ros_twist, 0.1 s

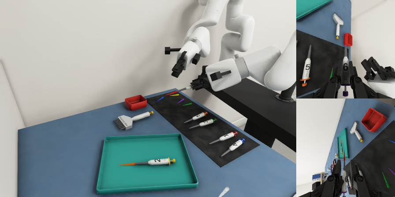R 568 -74 169, 75 51 -43, -21 -43 -88, 22. L 536 41 148, 69 -51 -51, 14 -60 79, 15. Camera 970 611 464, -32 -81 -49, -93 36 1

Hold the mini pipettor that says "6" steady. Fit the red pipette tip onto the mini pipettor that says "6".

right_twist: {linear: {x: -0.006, y: -0.007, z: 0.008}, angular: {x: 0.00, y: 0.00, z: 0.00}}
right_gripper: {position: 0.022}
left_twist: {linear: {x: 0.137, y: 0.100, z: -0.058}, angular: {x: 0.65, y: -0.24, z: -0.24}}
left_gripper: {position: 0.000}
